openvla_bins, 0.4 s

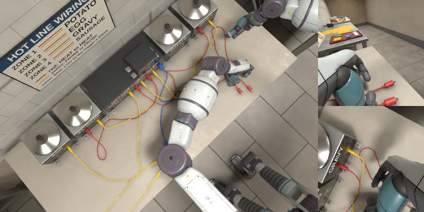R 322 -327 1190, -73 57 37, 30 -22 93, 14, tips 24 34 133, 26 83 135, 9 54 93. L 412 -134 1247, 32 43 84, -80 61 -1, 15, tips 24 -33 133, 26 -83 135, 9 -54 93. Base. Camera 1260, -2 -17 -98

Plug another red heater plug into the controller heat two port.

128 128 128 128 128 128 30 128 128 128 128 128 128 128 128 128 128 128 128 128 128 128 31 128 128 128 128 128 128 128 128 128 130 160 128
